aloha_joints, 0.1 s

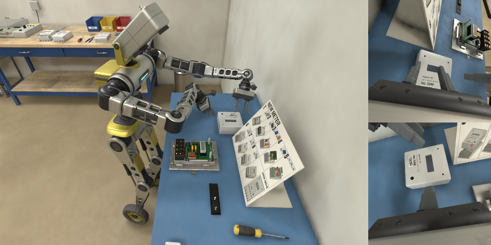R joints 75 2 -91 95 -142 81 79, 464 116 975, 58 18 -79, 30 -95 0, 0. L joints 70 21 -44 39 -92 91 -61, 604 159 995, -2 -64 -77, -95 -24 22, 44. Torso joints 469. Base. Camera 589 -891 1737, -22 74 -64, 96 29 0
[1.213, 0.362, -0.772, 0.673, -1.608, 1.591, -1.071, 0.40, 1.313, 0.030, -1.588, 1.652, -2.475, 1.413, 1.373, 0.00, 0.469, 0.000, 0.000, 0.000]

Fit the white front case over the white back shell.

[1.214, 0.362, -0.772, 0.672, -1.607, 1.591, -1.071, 0.40, 1.302, -0.031, -1.592, 1.570, -2.486, 1.434, 1.402, 0.00, 0.469, 0.000, 0.000, 0.000]
